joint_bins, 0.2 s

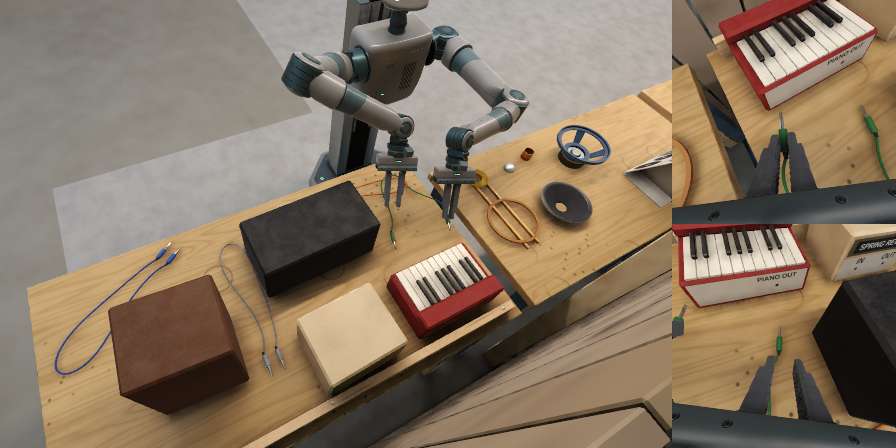R joints -44 138 42 126 -106 67 105, 614 -312 111, 51 -23 -83, -41 -91 0, 28. L joints 92 3 -82 82 -118 79 57, 729 -154 97, 51 -22 -83, -40 -92 0, 12. Torso joints 595. Base. Camera 1174 -907 1168, -45 30 -84, 46 89 8

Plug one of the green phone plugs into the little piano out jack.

117 132 127 128 118 127 139 55 128 128 128 128 128 128 128 0 128 128 128 128
